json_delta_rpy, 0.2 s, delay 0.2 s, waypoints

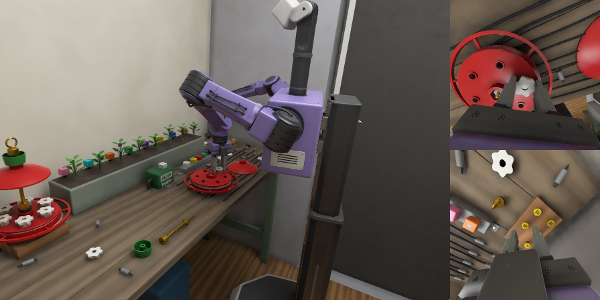R 497 -619 878, 0 0 -100, 57 -82 0, 31. L 350 -70 870, 0 0 -100, -71 -70 0, 36. Base. Camera -5 1071 1381, 26 -91 -33, -95 -30 5

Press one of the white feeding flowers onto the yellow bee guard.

{"right": {"position": {"x": -1.9, "y": -0.6, "z": -42.0}, "rotation": {"roll": -0.1, "pitch": 0.1, "yaw": 0.4}}, "left": {"position": {"x": 0.0, "y": 0.0, "z": -4.0}, "rotation": {"roll": 0.2, "pitch": -0.2, "yaw": 0.2}, "grip": 0.00}}
